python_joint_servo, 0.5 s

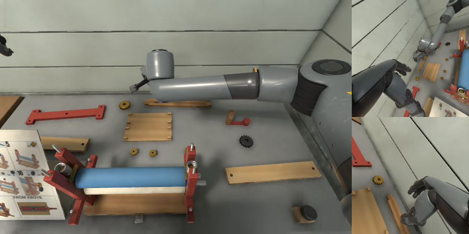R joints 81 33 -86 95 38 -60 67, 636 86 167, 21 -9 -97, 88 46 14, 57, tips 17 10 124, 27 84 125, 6 84 124, -16 85 121. L joints 4 78 53 127 113 -104 8, 370 349 445, 1 -1 -100, -82 57 -1, 96, tips 17 13 122, 29 -106 123, 6 -107 125, -18 -107 121. Torso joints 609. Base. Head 0 50. Camera 127 0 599, 64 0 -77, 0 -100 0
right.servo_j([1.421, 0.582, -1.493, 1.664, 0.666, -1.048, 1.164])
right.gripper.move(0.057)
right.move_thumb(0.017, 0.010, 0.124)
right.move_index(0.027, 0.084, 0.125)
right.move_middle(0.006, 0.084, 0.124)
right.move_ring(-0.016, 0.085, 0.121)
left.servo_j([0.071, 1.362, 0.923, 2.216, 1.979, -1.818, 0.148])
left.gripper.move(0.096)
left.move_thumb(0.017, 0.013, 0.122)
left.move_index(0.029, -0.106, 0.123)
left.move_middle(0.006, -0.107, 0.125)
left.move_ring(-0.018, -0.107, 0.121)
torso.move(0.609)
base.move(0.000, 0.000, 0.000)
head.move(-0.002, 0.881)

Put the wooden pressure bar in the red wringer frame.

right.servo_j([1.314, 0.587, -1.480, 1.502, 0.695, -1.062, 1.326])
right.gripper.move(0.058)
right.move_thumb(0.017, 0.009, 0.124)
right.move_index(0.027, 0.085, 0.125)
right.move_ring(-0.016, 0.084, 0.121)
left.servo_j([0.068, 1.357, 0.923, 2.220, 1.976, -1.817, 0.147])
torso.move(0.611)
